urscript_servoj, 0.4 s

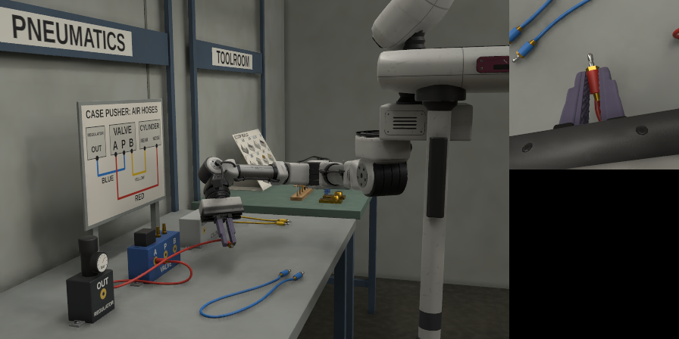R joints 59 82 -86 109 -55 87 -77, 623 81 81, -41 54 -74, 80 61 0, 12. Torso joints 627. Base. Camera 131 1395 468, 30 -94 -14, -95 -30 -1
servoj([1.0298, 1.4249, -1.4948, 1.9047, -0.9661, 1.5166, -1.3354])
rq_move(227)
set_torso([0.627])
set_base([0.000, 0.000, 0.0000])

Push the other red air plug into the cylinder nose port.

servoj([1.2320, 1.4248, -1.4836, 1.9630, -0.9919, 1.4177, -1.1922])
rq_move(254)
set_base([0.000, 0.000, -0.0001])
